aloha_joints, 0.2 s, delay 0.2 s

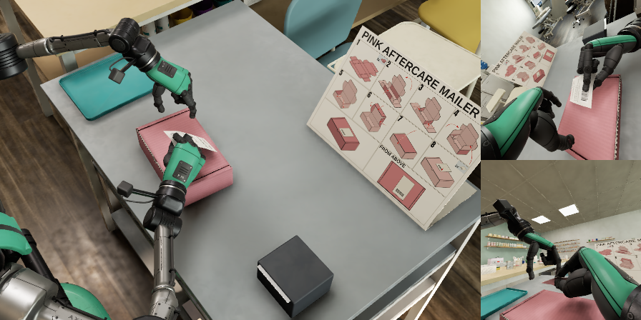R joints 72 58 -94 115 104 32 2, 528 -28 970, 40 85 -35, 71 -4 70, 0, tips 13 40 124, 17 49 125, 6 45 62, -10 43 56, -22 41 51. L joints 78 34 -59 91 73 -71 -2, 576 47 968, 1 0 -100, -62 78 -1, 42, tips 15 -8 124, 15 -86 126, 6 -44 74, -10 -41 65, -21 -39 59. Torso joints 228. Base. Camera 159 -769 1895, 38 50 -78, 80 -60 0
[1.353, 0.586, -1.035, 1.586, 1.280, -1.237, -0.034, 0.44, 0.015, -0.008, 0.124, 0.015, -0.086, 0.126, 0.006, -0.044, 0.074, -0.010, -0.041, 0.065, -0.021, -0.039, 0.059, 1.252, 1.016, -1.632, 2.005, 1.820, 0.560, 0.029, 0.00, 0.013, 0.040, 0.124, 0.017, 0.049, 0.125, 0.006, 0.045, 0.062, -0.010, 0.043, 0.056, -0.022, 0.041, 0.051, 0.228, 0.000, 0.000, 0.000]

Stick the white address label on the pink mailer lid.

[1.348, 0.566, -1.045, 1.576, 1.262, -1.225, -0.024, 0.44, 0.015, -0.007, 0.124, 0.015, -0.086, 0.126, 0.006, -0.044, 0.074, -0.010, -0.041, 0.065, -0.021, -0.039, 0.059, 1.206, 0.948, -1.657, 1.911, 1.645, 0.709, 0.283, 0.00, 0.021, 0.054, 0.119, 0.019, 0.038, 0.121, 0.006, 0.045, 0.063, -0.010, 0.043, 0.056, -0.021, 0.041, 0.052, 0.228, 0.000, 0.000, 0.000]
